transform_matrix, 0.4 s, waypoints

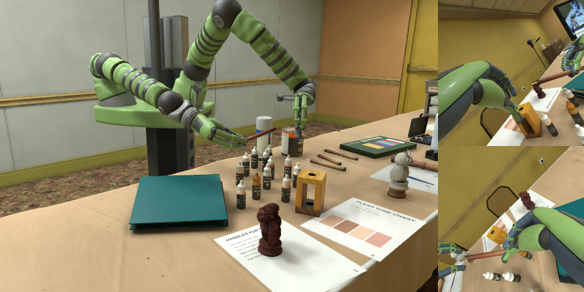R 589 544 169, -34 85 -40, 94 28 -20, 7, tips 15 27 146, 23 49 144, 6 49 145. L 514 703 192, 66 4 -75, -75 -2 -66, 39, tips 15 -14 147, 23 -68 144, 6 -68 144. Camera 1540 720 424, -93 -24 -27, -25 97 0
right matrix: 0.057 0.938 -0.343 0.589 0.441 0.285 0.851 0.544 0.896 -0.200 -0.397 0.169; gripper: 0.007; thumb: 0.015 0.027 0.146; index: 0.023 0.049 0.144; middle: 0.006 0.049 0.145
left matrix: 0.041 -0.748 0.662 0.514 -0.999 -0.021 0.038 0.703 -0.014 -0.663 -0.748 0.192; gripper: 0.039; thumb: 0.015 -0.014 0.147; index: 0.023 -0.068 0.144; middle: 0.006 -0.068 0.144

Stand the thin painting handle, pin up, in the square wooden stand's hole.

right matrix: 0.083 0.937 -0.340 0.590 0.419 0.277 0.865 0.546 0.904 -0.214 -0.370 0.171; gripper: 0.000; thumb: 0.015 0.034 0.147; index: 0.022 0.044 0.142; middle: 0.006 0.045 0.143
left matrix: 0.023 -0.648 0.761 0.533 -0.951 -0.250 -0.184 0.610 0.310 -0.719 -0.622 0.218; gripper: 0.040; thumb: 0.015 -0.013 0.146; index: 0.023 -0.067 0.143; middle: 0.006 -0.068 0.143
